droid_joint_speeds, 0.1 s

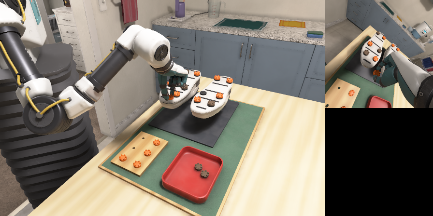R joints 14 39 116 60 -89 -18, 452 -297 1046, -1 0 -100, 75 66 -1, 9, tips 15 29 124, 16 62 126, 7 45 64, -10 43 56, -22 42 51. Torso joints 453. Base. Camera 258 -942 1445, 21 80 -56, 96 -27 -4

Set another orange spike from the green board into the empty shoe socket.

[1.04, -0.69, -1.25, -0.10, -0.75, -1.42, 1.00, 0.000, 0.000, 0.000, 0.000, 0.000, 0.000, 0.000, 0.000, 0.000, 0.000, 0.000, 0.000, 0.000, 0.000, 0.000, 0.000, 0.000, 0.000, 0.00]
